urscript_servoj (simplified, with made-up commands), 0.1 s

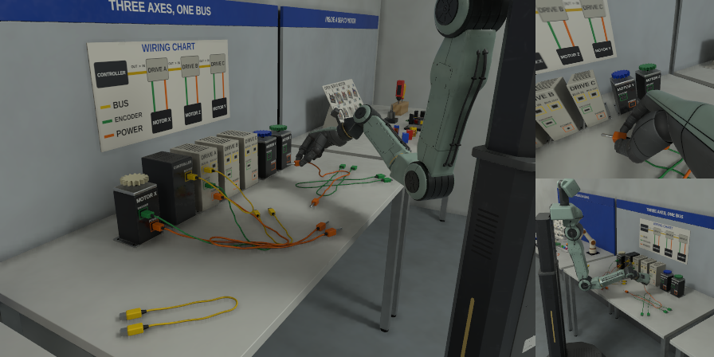R joints 12 3 110 37 -74 14, 607 71 109, 9 67 -73, 99 -15 -1, 3, tips 20 41 148, 21 71 149, 9 54 76, -13 52 67. Torso joints 674. Base. Camera -560 838 521, 83 -45 -32, -48 -88 0
servoj([0.2051, 0.0580, 1.9212, 0.6430, -1.2831, 0.2530])
rq_move(249)
set_thumb([0.020, 0.041, 0.148])
set_index([0.021, 0.071, 0.149])
set_middle([0.009, 0.054, 0.076])
set_ring([-0.013, 0.052, 0.067])
set_torso([0.674])
set_base([0.000, 0.000, 0.0000])

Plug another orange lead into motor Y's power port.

servoj([0.1228, 0.0300, 1.9475, 0.3795, -1.1120, 0.5547])
rq_move(255)
set_thumb([0.022, 0.058, 0.143])
set_index([0.024, 0.055, 0.145])
set_middle([0.008, 0.053, 0.076])
set_base([0.000, 0.000, -0.0002])
